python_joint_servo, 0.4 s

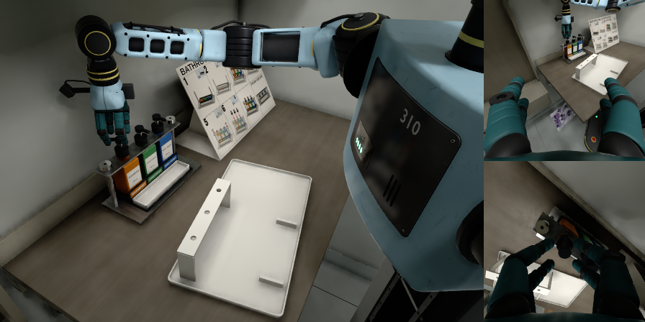R joints 66 46 -56 75 69 -101 107, 557 -327 1064, 0 0 -100, 9 -100 0, 27, tips 19 -22 131, 19 21 131, -19 20 131, -19 -24 131. L joints -28 33 51 130 -63 91 -150, 326 283 1178, 37 -85 -37, -93 -37 -8, 112, tips 19 66 131, 19 -66 131, -19 -66 131, -19 66 131. Torso joints 822. Base. Camera 337 321 1506, -9 -77 -63, -100 7 5
right.servo_j([1.149, 0.795, -0.978, 1.300, 1.208, -1.755, 1.869])
right.gripper.move(0.027)
right.move_thumb(0.019, -0.022, 0.131)
right.move_index(0.019, 0.021, 0.131)
right.move_middle(-0.019, 0.020, 0.131)
right.move_ring(-0.019, -0.024, 0.131)
left.servo_j([-0.486, 0.571, 0.889, 2.277, -1.101, 1.583, -2.613])
left.gripper.move(0.112)
left.move_thumb(0.019, 0.066, 0.131)
left.move_index(0.019, -0.066, 0.131)
left.move_middle(-0.019, -0.066, 0.131)
left.move_ring(-0.019, 0.066, 0.131)
torso.move(0.822)
base.move(0.000, 0.000, 0.000)

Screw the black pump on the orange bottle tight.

right.servo_j([1.218, 0.816, -1.060, 1.301, 1.269, -1.741, 1.047])
right.move_index(0.019, 0.022, 0.131)
right.move_middle(-0.019, 0.021, 0.131)
right.move_ring(-0.019, -0.021, 0.131)
left.servo_j([-0.486, 0.572, 0.889, 2.277, -1.101, 1.583, -2.612])
